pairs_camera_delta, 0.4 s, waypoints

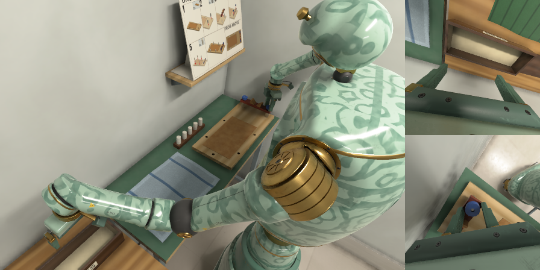R 363 -156 1395, -5 74 67, 23 67 -71, 40. L -367 262 727, -28 62 73, -49 56 -66, 110. Base. Camera 882, 6 -74 -67

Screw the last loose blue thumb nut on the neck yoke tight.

R: position x=+0 y=+0 z=+1 rotation rx=-1.4 ry=+17.2 rz=+15.4 grip=-40 | L: position x=+0 y=+0 z=+0 rotation rx=-0.2 ry=+0.4 rz=-0.4 | base forward=+0 left=+0 turn_left=+0.0
